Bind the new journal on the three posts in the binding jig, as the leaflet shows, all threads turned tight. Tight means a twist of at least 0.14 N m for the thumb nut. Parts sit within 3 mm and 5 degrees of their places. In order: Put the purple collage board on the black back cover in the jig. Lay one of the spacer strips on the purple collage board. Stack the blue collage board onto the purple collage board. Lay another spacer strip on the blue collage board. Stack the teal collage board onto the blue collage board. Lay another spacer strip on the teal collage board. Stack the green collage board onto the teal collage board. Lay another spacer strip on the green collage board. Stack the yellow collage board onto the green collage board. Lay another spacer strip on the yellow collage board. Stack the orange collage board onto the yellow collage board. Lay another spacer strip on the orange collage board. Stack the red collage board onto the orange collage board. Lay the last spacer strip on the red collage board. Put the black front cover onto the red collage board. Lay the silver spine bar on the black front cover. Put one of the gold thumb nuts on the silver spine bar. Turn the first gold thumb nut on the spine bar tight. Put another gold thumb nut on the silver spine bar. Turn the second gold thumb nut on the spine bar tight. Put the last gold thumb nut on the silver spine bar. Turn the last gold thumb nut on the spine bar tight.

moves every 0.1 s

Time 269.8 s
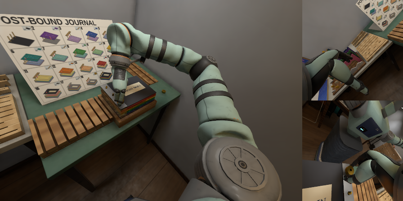C543 R488573319499600500517500401016t512519605i512559605m506536558e553535335 L403544232500600500568500426081t513510603i518411604m503410605e399523145 E456532

R500498499501447499500m500500502
R500498499501448500500m500500502
R501499499501448500500m499500502
R502499499501447499500
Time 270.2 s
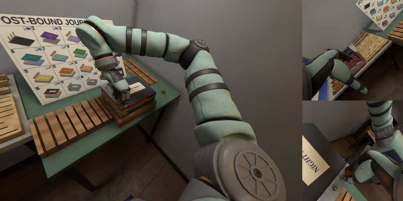C543 R488573319499600499582500443016t512519605i512559605m506536560e539524333 L403544232500600500568500426081t513510603i518411604m503410605e399523146 E456532

R502498499502447500500m500500502
R502498499502447500500
R502498500501448500500
R502498500500448500500
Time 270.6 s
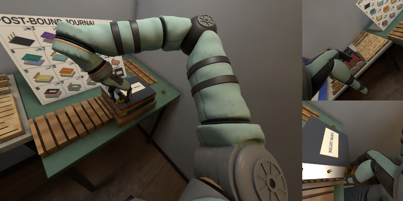C543 R488573319500600499598500520016t512519605i512560605m506536562e534511327 L403544232500600500568500426081t513510603i518411604m503410605e399523146 E456532

R501498500501448500500
R501499500501448500500
R502500500500448500500
R502500500500452500500
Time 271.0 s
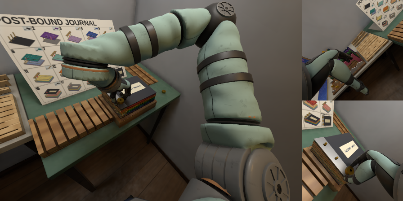C543 R488573320500600500553500584016t512519605i512560605m506536562e541505325 L403544232501600500568500426081t513510603i518411604m503410605e399523146 E456532

R501500499500470501500
R501499499
hold
hold
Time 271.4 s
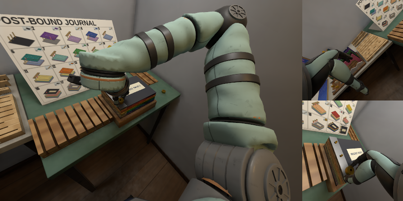C543 R488573319500600500529500596016t512519605i512560605m506536562e546505325 L403544232500600500568500426081t513510603i518411604m503410605e399523146 E456532

R501498500t500503500i500497500
Rt500506500i500495500
Ri500495500
Rt500501500i500495500
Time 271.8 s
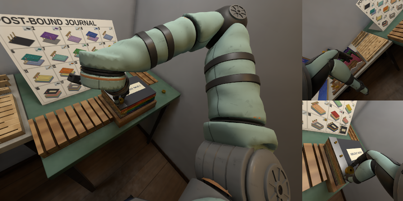C543 R488573319500600500530500595011t512522605i512556606m506536562e546505325 L403544232500600500568500426081t513510603i518411604m503410605e399523146 E456532

Rt501503499i501497499
Rt501508498i502493498m500500499
R501499500500501500500t501513496i502489496m500500497
R501498499500504500500t501513496i501488496
R501498499500522500500i501489497m500500497
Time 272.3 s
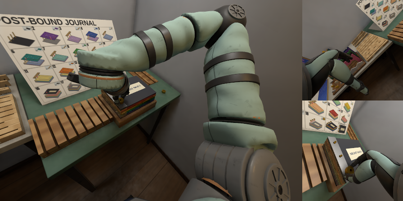C543 R488573319500600500537500593010t512523604i513555605m506536560e545505325 L403544232500600500568500426081t513510603i518411604m503410605e399523146 E456532

R501499500500541500500m500500497
R500499500500550499500
R500498499500552499500t502513497m500500497
R501499499500552500500
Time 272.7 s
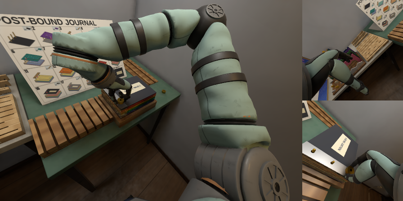C543 R488573319500600500591500542010t512524604i513555605m506537556e535507325 L403544232500600500568500426081t513510603i518411604m503410605e399523146 E456532

R501499500500552500500
R501498500500552500500m500500498
R501499499500551500500e508530515
R501499499500551500500
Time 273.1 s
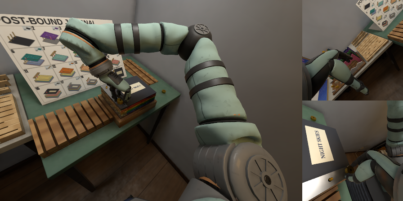C543 R488573319500600500594500465009t513524604i513556605m506537554e535517330 L403544232500600500567500426081t513510603i518411604m503410605e399523146 E456532

R501499500500552500500t502511497i502488496m500501498
R501499500500552500500
R501499500500552500500
R501499500500553500500
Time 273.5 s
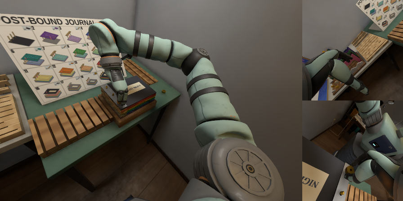C543 R488573319500600500541500409010t513524604i513556605m506538553e546532335 L403544232500600500567500426081t513510603i518411604m503410605e399523145 E456532

R501499500500553500500
R501499500500552500500e539511498
R501499500500552501500
R501499499500553501500
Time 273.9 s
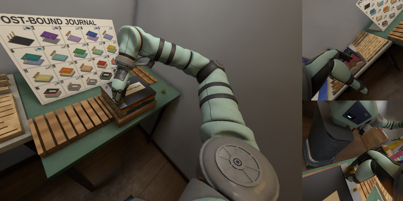C543 R488573319501600500463500407010t513524604i513556605m506538553e563538334 L403544232501600500567500426081t513510603i518411604m503410605e399523146 E456532

R501499500500553501500
R501499500500552501500
R501498499501548501500
R501498499500530501500
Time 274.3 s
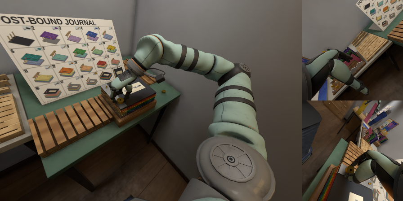C543 R488573320501600500410500456010t513524604i513556605m506538553e579534328 L403544232500600500567500426081t513510603i518411604m503410605e399523146 E456532

R501499499500510501500
hold
R500498499
Rt501508498i501491498
Rt500503499i500497499
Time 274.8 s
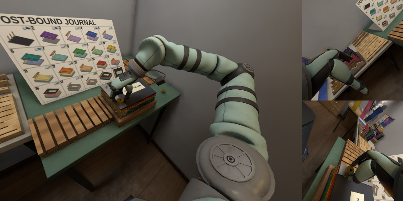C543 R488573319500600500409500459011t513523604i513556605m506538553e581533327 L403544232500600500567500426081t513510603i518411604m503410605e399523146 E456532

Rt500499500i500501500
Rt500499500i500501500
R501498499500496500500t500499500i500502500
R501498500500478500500t500499500i500502500
R500497500500459500500t500499500
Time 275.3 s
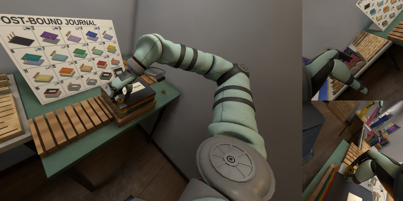C543 R488573320500600500420500439014t513522604i513559605m506538553e579534328 L403544232500600500568500426081t513510603i518411604m503410605e399523146 E456532

R500498499500450500500
R500498499500447500500e457507515
R500498498500447500500t500498500m500500502
R500498498501447500500m500499503
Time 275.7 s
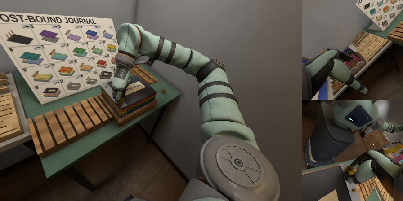C544 R488572319499600499487499401015t513521604i513559605m506537553e562537334 L403543232500600500567500426081t513510603i518411604m503410605e399523146 E456532

R501498498501447500500i500499500
R501498498501447499500m500499504
R501499498501448499500m500500505
R500499499501448499500i500501500m499500505
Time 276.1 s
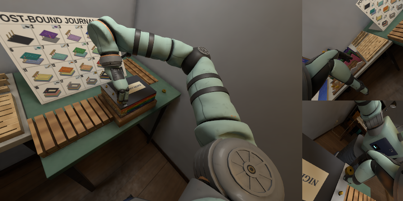C544 R488572319499600499562500422015t513520604i513559605m506536559e546531335 L403543232500600500567500426081t513510603i518411604m503410605e399523146 E456532

R501498499501447500500m499500504
R501498499501447500500
R501498499501447500500m500500502
R502498500501447500500
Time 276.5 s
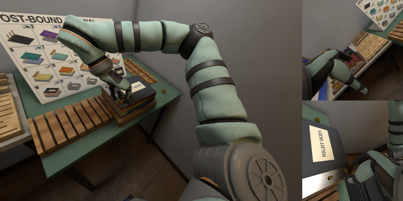C543 R488572319500600499600500490016t513520604i513560605m505536562e536517329 L403543232500600500567500426081t513510603i518411604m503410605e399523146 E456532

R502498500501448500500
R502498500501448500500
R501499500501448500500
R501499500500448500500
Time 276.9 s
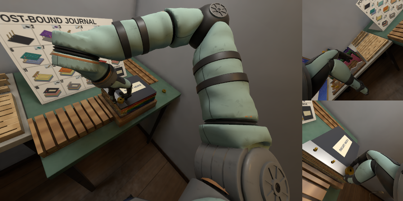C543 R488572319500600500576500565016t513519604i513560605m505536562e536507325 L403543232501600500567500426081t513510603i518411604m503410605e399523146 E456532

R502499500500448500500
R502500499500452501500
R501500499500470501500
hold
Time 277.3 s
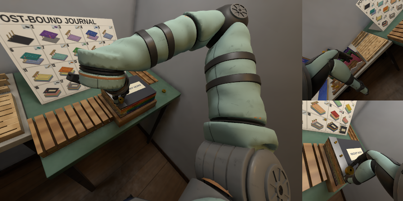C544 R488572319500600500529500596016t513519604i513560605m505536562e546505325 L403543232500600500567500426081t513510603i518411604m503410605e399523146 E456532

hold
hold
Rt500503500i500498500
Rt500505500i500496500
hold
